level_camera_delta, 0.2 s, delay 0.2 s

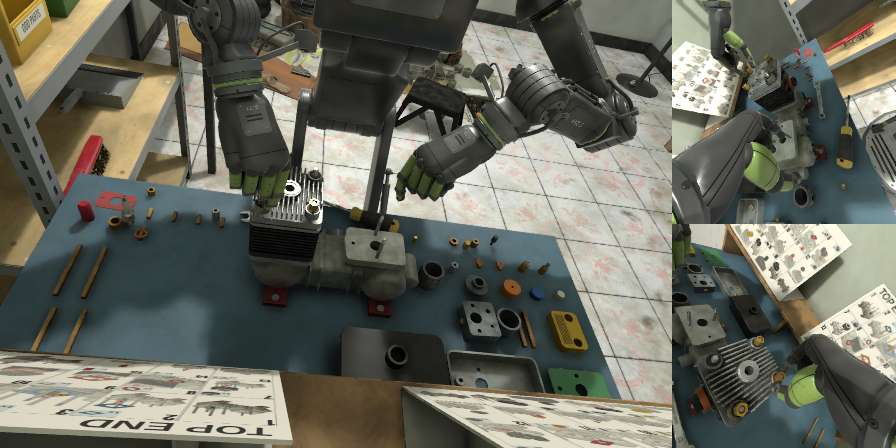R -23 438 427, -1 100 1, 49 1 -87, 9, tips 17 30 124, 15 63 126, 6 45 63, -10 43 56, -22 42 51. L 233 480 519, 0 100 0, 95 0 30, 39, tips 15 -10 124, 15 -84 125, 7 -43 74, -10 -40 66, -21 -39 60. Base. Camera 662, 13 74 66, 98 -18 0

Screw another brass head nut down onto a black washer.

R500498498499435499501t499499500i500501500m500499506r500498505l500498505 L501500500500500500500t500501501i500500500m500500499r500500499l500500500 B500500500
